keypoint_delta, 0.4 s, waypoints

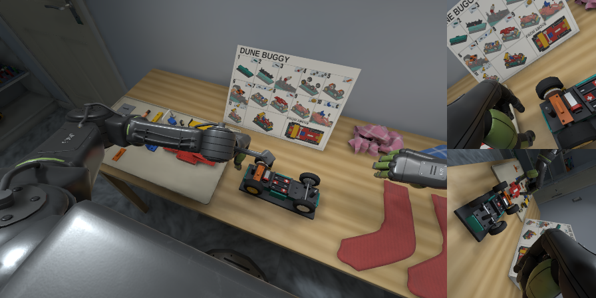R 419 466 244, 0 89 46, -94 -16 31, 0, tips 21 44 80, 17 48 124, 6 43 75, -10 40 66, -22 39 60. L 55 516 320, 8 100 -5, -37 -2 -93, 20, tips 15 -23 124, 15 -71 126, 7 -43 74, -10 -40 66, -21 -39 60. Base. Head 22 55. Camera 626, 0 82 58, 100 0 0

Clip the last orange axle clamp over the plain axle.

R499500500501500500501500500t500500500i500500500m500500500r500500500l500500500 L340508532493500498496500506t500500500i500500500m500500499r500500500l500500500 B500500500
